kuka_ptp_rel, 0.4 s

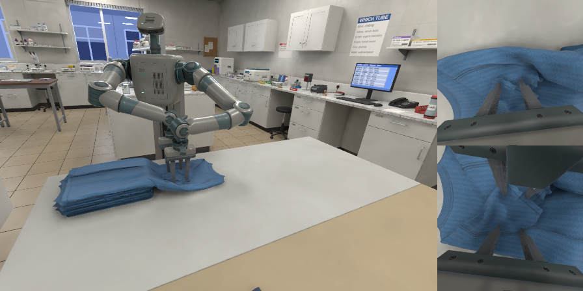R joints 79 -16 -108 84 -105 72 -111, 449 250 21, 9 6 -99, 58 -82 0, 53. L joints 53 52 -67 104 -107 89 84, 537 312 21, -8 -7 -99, 58 -81 1, 50. Torso joints 749. Base. Camera 1359 625 555, -91 -15 -38, -18 98 4

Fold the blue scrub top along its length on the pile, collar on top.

R: PTP_REL {A1 -0.05, A2 0.00, A3 -0.05, A4 -0.01, A5 -0.09, A6 -0.06, A7 0.03}
R: GRIP(50.1)
L: PTP_REL {A1 -0.01, A2 -0.01, A3 0.00, A4 -0.13, A5 -0.01, A6 -0.04, A7 -0.11}
